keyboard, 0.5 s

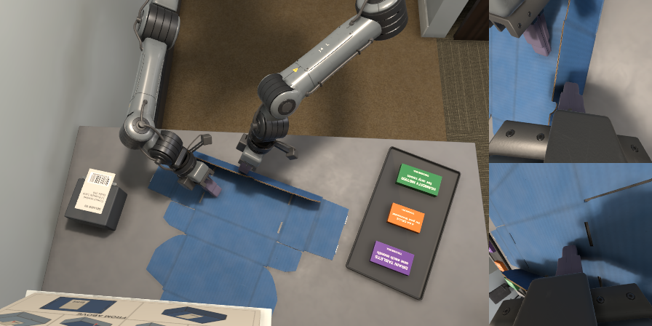R -145 1087 317, 50 81 -30, -70 58 40, 0. L -60 1044 369, -34 92 -18, 36 30 88, 0. Base. Camera 1903, -5 94 34, 100 6 0

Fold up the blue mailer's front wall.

L> d1 r10 w1 i2 l4
